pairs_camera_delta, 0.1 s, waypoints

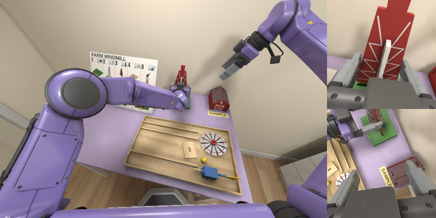R 274 -170 486, -39 46 80, 44 -67 60, 94. L 100 -137 638, 18 -51 84, 98 14 -12, 77. Base. Camera 515, 0 -67 -74

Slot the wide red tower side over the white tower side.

R: position x=+0 y=+0 z=+0 rotation rx=+0.1 ry=-0.7 rz=+0.1 | L: position x=-1 y=+18 z=+8 rotation rx=+5.8 ry=+0.9 rz=-0.8 grip=-10 | base forward=+1 left=+0 turn_left=+0.0
